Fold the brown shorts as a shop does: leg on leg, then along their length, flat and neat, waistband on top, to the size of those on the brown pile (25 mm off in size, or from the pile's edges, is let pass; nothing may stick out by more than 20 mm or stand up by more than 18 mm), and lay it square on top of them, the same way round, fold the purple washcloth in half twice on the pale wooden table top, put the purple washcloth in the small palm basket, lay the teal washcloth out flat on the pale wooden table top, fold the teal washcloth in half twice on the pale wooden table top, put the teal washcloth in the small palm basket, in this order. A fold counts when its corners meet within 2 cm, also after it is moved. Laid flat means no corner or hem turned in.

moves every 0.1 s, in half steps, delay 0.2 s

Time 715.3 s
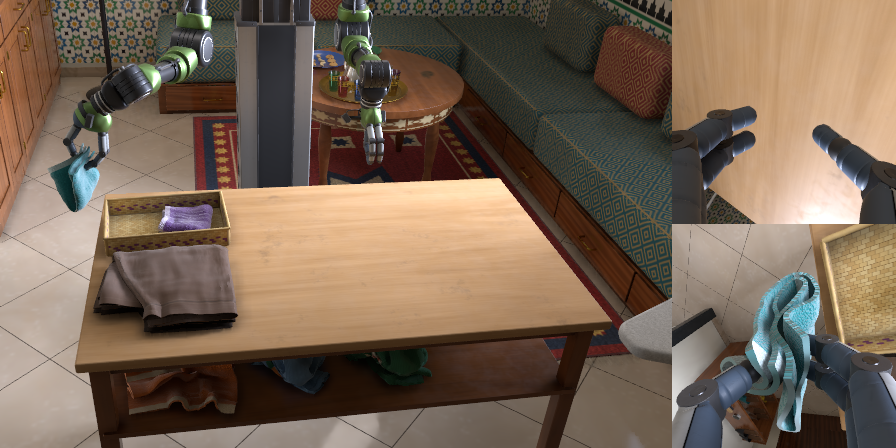C531 R350709653472595483596528499011t500487645i512515646m488514646e404665747 L534725709509587451484550585047t500533646i512469647m488468647e517669806

hold
hold
hold
R495502497500498500500
R490504490500496503500
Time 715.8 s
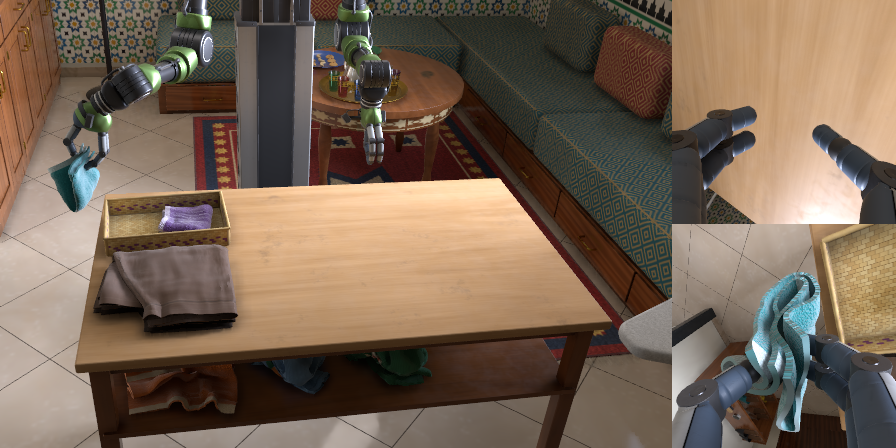C531 R350709653472595483596528499011t500487645i512515646m488514646e404665747 L534725709509587451484550585047t500533646i512469647m488468647e517669806

R484506484504494505500
R483508483504494508500
R484510481506492509500
R485514482508490510500
R488516482508488513500
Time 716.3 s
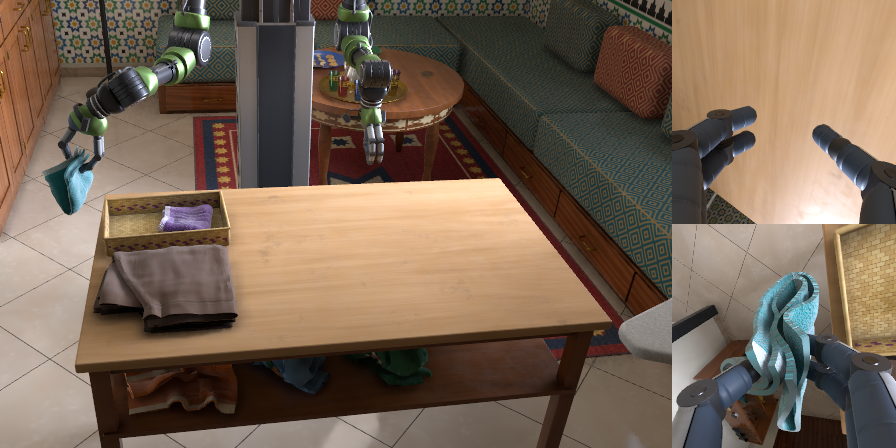C531 R347710650470594484595531503011t500487645i512515646m488514646e403664744 L534725709509587451484550585047t500533646i512469647m488468647e517669806

R490522483508488513500
R491526484508490513500
R494532484508490513500
R501536488508490510500
R505538489506490509500
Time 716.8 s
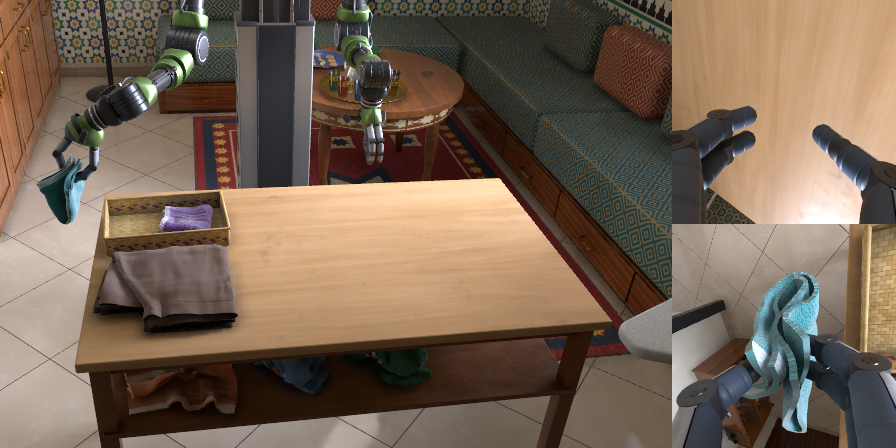C531 R344715646462592487591539513011t500487645i512515646m488514646e402663739 L534725709509587451484550585047t500533646i512469647m488468647e517669806

R512536494504494508500
R518534495504496505500
R526530501504496505500
R532526503501496506500
R537524506500498507500
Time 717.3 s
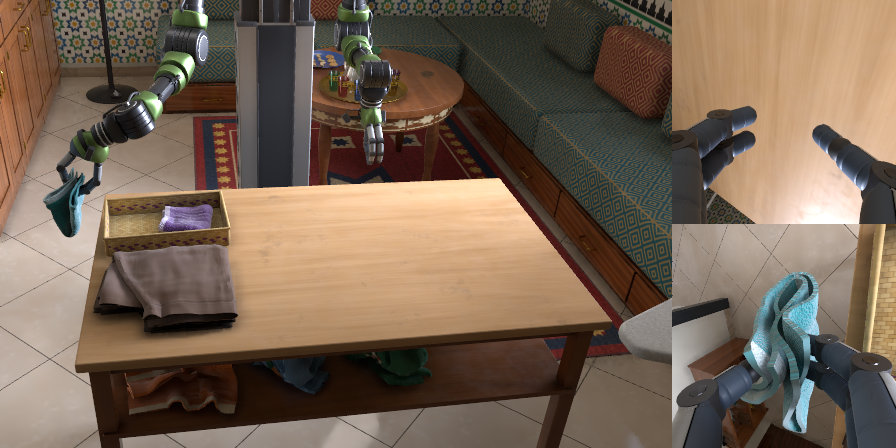C531 R346723644457590489588544520011t500487645i512515646m488514646e403661736 L534725709509587451484550585047t500533646i512469647m488468647e517669806

R539520508498498506500
R539518510500498507500
R538516512500498507500
R538514512500498507500
R536512511498498506500
